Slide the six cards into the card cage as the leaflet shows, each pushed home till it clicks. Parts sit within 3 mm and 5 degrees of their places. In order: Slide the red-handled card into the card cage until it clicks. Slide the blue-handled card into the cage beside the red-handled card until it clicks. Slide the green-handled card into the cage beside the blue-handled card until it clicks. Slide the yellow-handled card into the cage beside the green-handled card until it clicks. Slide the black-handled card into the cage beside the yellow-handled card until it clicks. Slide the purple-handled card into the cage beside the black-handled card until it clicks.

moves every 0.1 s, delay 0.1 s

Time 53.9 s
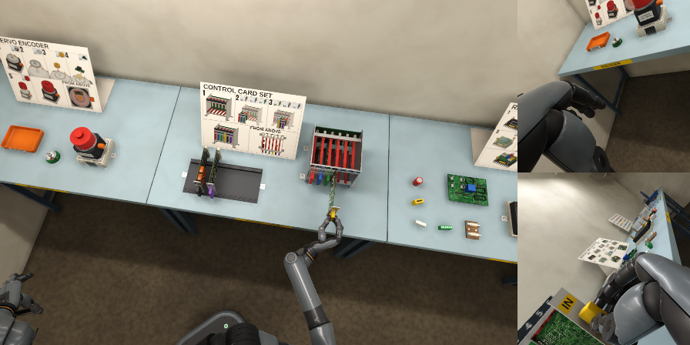C568 R571812333521492597597491478005t517535623i524557624m506556624r487555620e552784213 L323782265500600500554500416096t517513622i529394623m506393625r482393621e325760158

R506500540
R507500544e498509538
R507500543e497507539
R506499541e495506536
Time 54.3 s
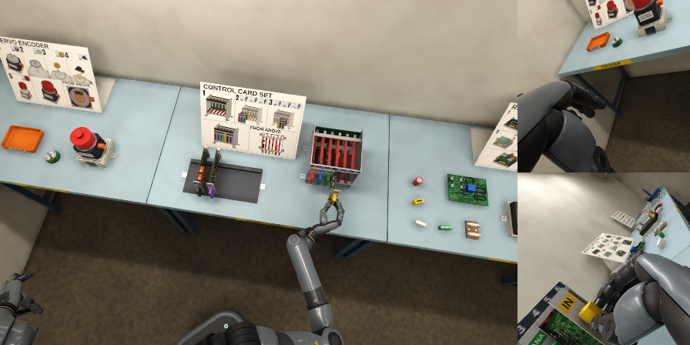C568 R574812351521492597597491478005t517535623i524557624m506556624r487555620e551789227 L323782265500600500554500416096t517513622i529394623m506393625r482393621e325760158

R505499537
R504500529
R503500519
R502499514
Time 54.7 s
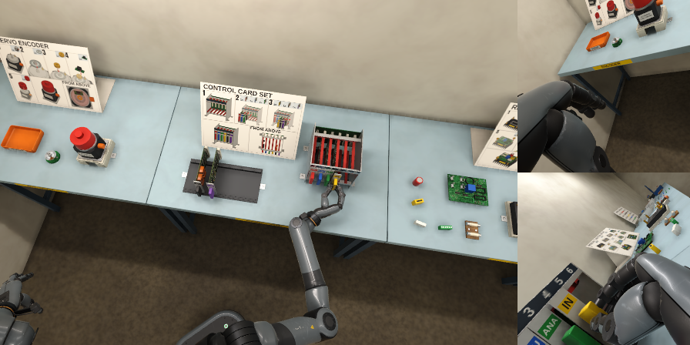C568 R576812365521492597597491478005t517535623i524557624m506556624r487555620e549791241 L323782265500600500554500416096t517513622i529394623m506393625r482393621e325760158

R502499512
R502499512
R502500516
R503500516t508547469i498472484m500484491
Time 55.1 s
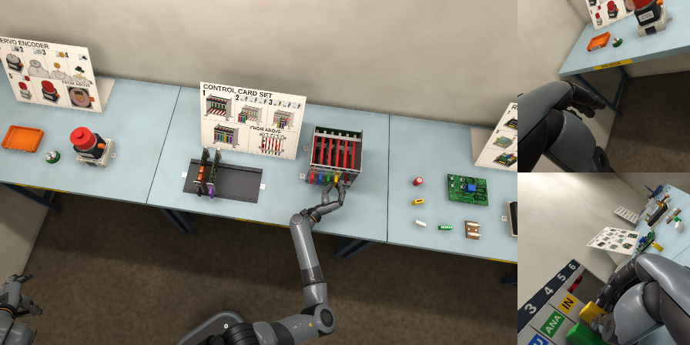C568 R577812367522492597597491477004t517535623i524557624m506555624r487555620e547792245 L323782264500600500554500416096t517513622i529394623m506393625r482393621e325760158

R503500515
hold
R503500516 L501500504
hold
hold
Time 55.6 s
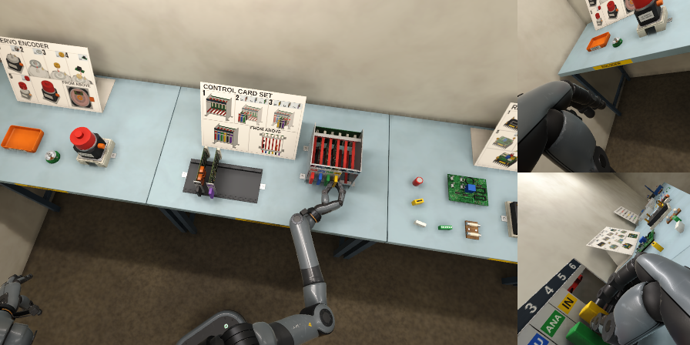C568 R577812368522492597597491477004t517535622i524557624m506555624r487555620e547792245 L323782264500600500554500416096t517513622i529394623m506393625r482393621e325760158

R502500508t505538479i498478489m500488494r500496498 L502501506
R501500500t501514495i499492497m500496498r500498499
R502500497t500499500i500501500m500500499r500501500 L502501505
R501500495t500499500m500501500r500501500
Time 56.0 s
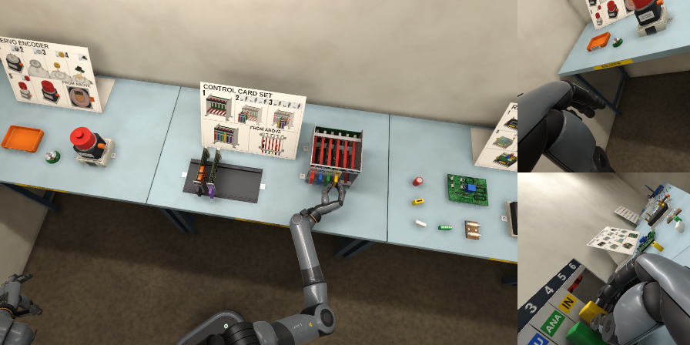C568 R577812367521492597597491478005t517535622i524557624m506556624r487555620e547792244 L323782264500600500554500416096t517513622i529394623m506393625r482393621e325760158

R499500486t500499500i500501500m500501500r500502500e505496489
R496500476t500498500i500501500m500502500r500502500e507494480 L500500500
R489500466t500495500i500505500m500506500r499507500e507496471
R479501462500500501500t500491500i501510500m500511500r499512500e504498468 L501499500
